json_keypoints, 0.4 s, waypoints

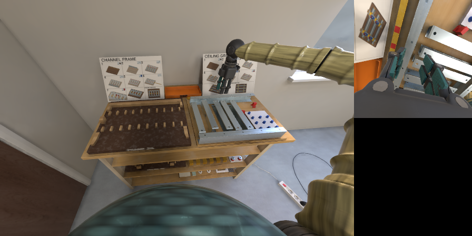R 801 -295 135, -1 2 -100, -99 -16 1, 46. Base. Head 0 46. Camera 131 -2 553, 70 0 -72, 0 -100 0
{"arm": {"points": [802.7, -296.4, 254.8, 833.5, -289.3, 134.4, 768.4, -299.8, 135.2]}, "base": [0.0, 0.0, 0.000], "head": [0.000, 0.800]}

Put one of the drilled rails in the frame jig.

{"arm": {"points": [820.9, -322.8, 234.4, 852.9, -319.0, 114.2, 787.4, -325.2, 114.6]}, "base": [0.0, 0.0, -0.001]}
